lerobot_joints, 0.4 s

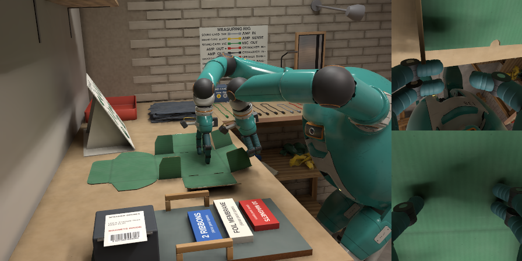R joints 134 45 -94 88 -72 79 -22, 536 -29 19, 1 -1 -100, 1 -100 1, 79, tips 0 -47 145, 12 48 146, -12 48 146. L joints 134 73 -94 115 -48 67 -26, 407 82 67, -25 -38 -89, 11 -93 36, 26, tips 0 22 129, 12 -22 131, -12 -21 131. Torso joints 342. Base. Camera 749 1202 455, -14 -95 -27, -99 16 -3
{"right_j1.pos": 133.6, "right_j2.pos": 44.7, "right_j3.pos": -94.3, "right_j4.pos": 87.8, "right_j5.pos": -72.2, "right_j6.pos": 79.4, "right_j7.pos": -22.1, "right_grip.pos": 62, "right_thumb_x.pos": 0.0, "right_thumb_y.pos": -47.4, "right_thumb_z.pos": 145.2, "right_index_x.pos": 11.5, "right_index_y.pos": 48.4, "right_index_z.pos": 146.3, "right_middle_x.pos": -11.5, "right_middle_y.pos": 48.5, "right_middle_z.pos": 146.0, "left_j1.pos": 134.2, "left_j2.pos": 73.4, "left_j3.pos": -93.8, "left_j4.pos": 114.9, "left_j5.pos": -48.4, "left_j6.pos": 67.1, "left_j7.pos": -26.4, "left_grip.pos": 21, "left_thumb_x.pos": 0.0, "left_thumb_y.pos": 21.8, "left_thumb_z.pos": 129.4, "left_index_x.pos": 11.5, "left_index_y.pos": -21.9, "left_index_z.pos": 131.1, "left_middle_x.pos": -11.5, "left_middle_y.pos": -20.8, "left_middle_z.pos": 130.5, "t1.pos": 341.8, "forward.pos": 0.0, "left.pos": 0.0, "turn_left.pos": 0.0}

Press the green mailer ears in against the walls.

{"right_j1.pos": 132.4, "right_j2.pos": 43.9, "right_j3.pos": -95.2, "right_j4.pos": 87.4, "right_j5.pos": -72.9, "right_j6.pos": 78.6, "right_j7.pos": -22.1, "right_grip.pos": 64, "right_thumb_x.pos": 0.0, "right_thumb_y.pos": -50.9, "right_thumb_z.pos": 146.1, "right_index_x.pos": 11.5, "right_index_y.pos": 45.4, "right_index_z.pos": 147.3, "right_middle_x.pos": -11.5, "right_middle_y.pos": 45.5, "right_middle_z.pos": 148.1, "left_j1.pos": 134.3, "left_j2.pos": 70.9, "left_j3.pos": -92.3, "left_j4.pos": 106.8, "left_j5.pos": -46.6, "left_j6.pos": 71.8, "left_j7.pos": -29.9, "left_grip.pos": 21, "left_thumb_x.pos": 0.0, "left_thumb_y.pos": 21.9, "left_thumb_z.pos": 129.4, "left_index_x.pos": 11.5, "left_index_y.pos": -20.9, "left_index_z.pos": 130.4, "left_middle_x.pos": -11.5, "left_middle_y.pos": -20.8, "left_middle_z.pos": 130.4, "t1.pos": 341.1, "forward.pos": 0.0, "left.pos": -0.1, "turn_left.pos": 0.0}
